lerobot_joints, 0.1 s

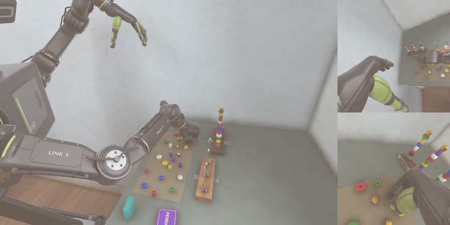R joints 61 2 -59 59 34 -62 41, 631 57 15, -3 16 -99, 98 19 0, 9, tips 15 30 124, 15 63 126, 6 43 73, -10 40 65, -22 39 58. L joints 137 39 -89 101 -81 96 -118, 425 143 438, 0 0 -100, -100 0 0, 96, tips 15 12 123, 21 -106 124, 4 -106 125, -13 -107 122, -28 -104 102. Torso joints 372. Base. Camera 393 -632 544, 19 86 -47, 97 -24 -4
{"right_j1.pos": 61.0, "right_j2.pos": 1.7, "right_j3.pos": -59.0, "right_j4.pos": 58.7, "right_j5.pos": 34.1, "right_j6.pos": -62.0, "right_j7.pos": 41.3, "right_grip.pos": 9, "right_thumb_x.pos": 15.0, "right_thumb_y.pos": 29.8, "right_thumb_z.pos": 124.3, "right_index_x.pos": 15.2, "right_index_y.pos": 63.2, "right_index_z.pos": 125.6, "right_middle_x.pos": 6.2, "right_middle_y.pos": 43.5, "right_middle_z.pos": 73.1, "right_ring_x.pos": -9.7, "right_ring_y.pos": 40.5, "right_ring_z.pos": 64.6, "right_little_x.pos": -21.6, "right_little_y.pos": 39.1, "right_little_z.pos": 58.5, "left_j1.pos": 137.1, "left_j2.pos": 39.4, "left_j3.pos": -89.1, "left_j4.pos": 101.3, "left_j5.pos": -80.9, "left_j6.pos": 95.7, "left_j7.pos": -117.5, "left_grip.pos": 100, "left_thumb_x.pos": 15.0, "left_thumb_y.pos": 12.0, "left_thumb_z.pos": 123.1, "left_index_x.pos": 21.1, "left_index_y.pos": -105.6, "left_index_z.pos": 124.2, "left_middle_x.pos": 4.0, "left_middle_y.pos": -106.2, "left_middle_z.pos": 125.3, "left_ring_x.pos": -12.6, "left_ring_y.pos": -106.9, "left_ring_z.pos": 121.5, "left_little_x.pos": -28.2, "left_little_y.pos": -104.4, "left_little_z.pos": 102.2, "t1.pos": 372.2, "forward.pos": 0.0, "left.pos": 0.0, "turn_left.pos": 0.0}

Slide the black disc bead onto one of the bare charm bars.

{"right_j1.pos": 61.0, "right_j2.pos": 1.7, "right_j3.pos": -59.0, "right_j4.pos": 58.7, "right_j5.pos": 34.1, "right_j6.pos": -62.0, "right_j7.pos": 41.2, "right_grip.pos": 0, "right_thumb_x.pos": 15.1, "right_thumb_y.pos": 34.2, "right_thumb_z.pos": 123.5, "right_index_x.pos": 15.3, "right_index_y.pos": 59.3, "right_index_z.pos": 124.8, "right_middle_x.pos": 6.2, "right_middle_y.pos": 43.5, "right_middle_z.pos": 70.1, "right_ring_x.pos": -9.7, "right_ring_y.pos": 40.4, "right_ring_z.pos": 63.3, "right_little_x.pos": -20.6, "right_little_y.pos": 40.1, "right_little_z.pos": 56.5, "left_j1.pos": 137.1, "left_j2.pos": 39.4, "left_j3.pos": -89.1, "left_j4.pos": 101.3, "left_j5.pos": -80.9, "left_j6.pos": 95.7, "left_j7.pos": -117.5, "left_grip.pos": 100, "left_thumb_x.pos": 15.0, "left_thumb_y.pos": 11.9, "left_thumb_z.pos": 123.1, "left_index_x.pos": 21.1, "left_index_y.pos": -105.6, "left_index_z.pos": 124.2, "left_middle_x.pos": 4.0, "left_middle_y.pos": -106.2, "left_middle_z.pos": 125.3, "left_ring_x.pos": -12.6, "left_ring_y.pos": -106.9, "left_ring_z.pos": 121.5, "left_little_x.pos": -28.2, "left_little_y.pos": -104.3, "left_little_z.pos": 102.2, "t1.pos": 372.2, "forward.pos": 0.0, "left.pos": 0.0, "turn_left.pos": 0.0}
